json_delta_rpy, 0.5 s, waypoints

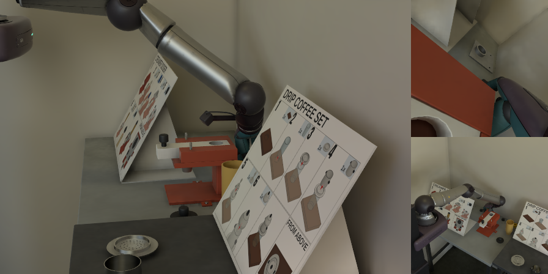R 686 -15 -10, 13 0 -99, 0 100 0, 42, tips 15 19 124, 23 76 125, 6 76 125, -10 40 66, -21 39 59. Base. Camera 475 -1520 509, 7 96 -28, 100 -7 -1

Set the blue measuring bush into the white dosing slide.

{"arm": {"position": {"x": 0.4, "y": -0.2, "z": -4.0}, "rotation": {"roll": 0.0, "pitch": -0.2, "yaw": 0.0}, "grip": 0.35, "thumb": {"thumb_x": -0.1, "thumb_y": 4.2, "thumb_z": 0.0}, "index": {"index_x": 0.0, "index_y": -5.1, "index_z": 0.0}, "middle": {"middle_x": -0.1, "middle_y": -5.1, "middle_z": 0.0}, "ring": {"ring_x": 0.2, "ring_y": 0.1, "ring_z": 0.5}, "little": {"little_x": -0.4, "little_y": 0.0, "little_z": 0.4}}, "base": {"forward": 0.1, "left": 0.0, "turn_left": 0.0}}
